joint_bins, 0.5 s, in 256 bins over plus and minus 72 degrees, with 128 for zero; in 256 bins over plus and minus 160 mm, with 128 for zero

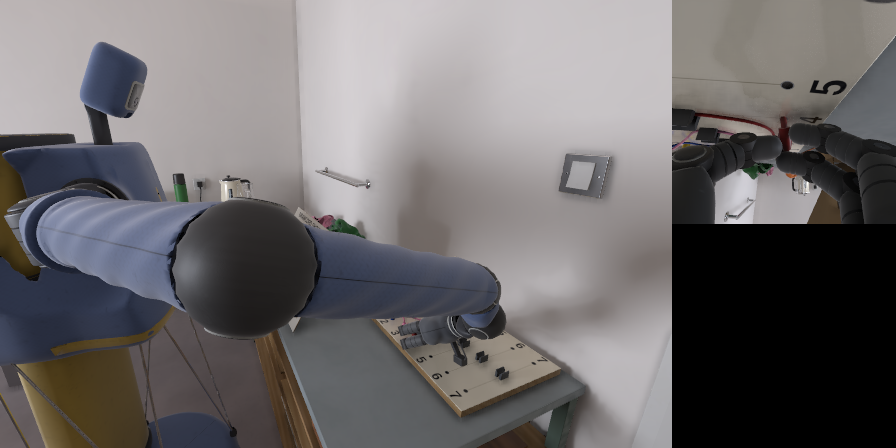R joints 102 47 -122 87 -35 52 -48, 816 -211 45, -19 74 -64, -97 -25 0, 0, tips 0 -14 159, 15 14 161, -15 3 159. Torso joints 564. Base. Camera 519 -889 566, 13 95 -29, 99 -14 -1

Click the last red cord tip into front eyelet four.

134 125 123 130 122 119 127 1 128 128 128 128 128 128 128 127 128 128 128 128 128
